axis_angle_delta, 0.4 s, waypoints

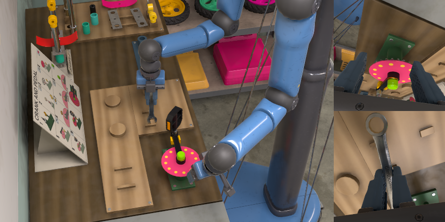R 425 -65 934, 1 0 -100, -98 19 0, 14. L 335 305 951, 10 -47 -87, 98 20 0, 70. Base. Camera 644 1333 2295, -14 -69 -71, -98 20 -1

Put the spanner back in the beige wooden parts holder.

right position: -1.8 -1.4 -0.9; rotation: 0.00 0.00 -1.00 33.8; gripper: 0.0
left position: 0.0 0.0 0.0
base: 0.0 0.0 0.0
